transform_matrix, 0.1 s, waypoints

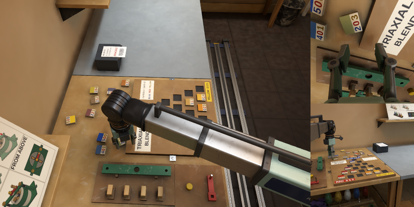R 717 -278 61, 0 0 -100, -94 -35 0, 46. Base. Camera 594 131 842, 2 -60 -80, -100 -4 0
matrix: 0.350 -0.937 -0.005 0.717 -0.937 -0.350 0.000 -0.278 -0.002 0.005 -1.000 0.061; gripper: 0.046
base: 0.000 0.000 0.000

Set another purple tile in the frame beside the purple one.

matrix: 0.078 -0.997 0.004 0.785 -0.997 -0.078 0.000 -0.272 0.000 -0.004 -1.000 0.054
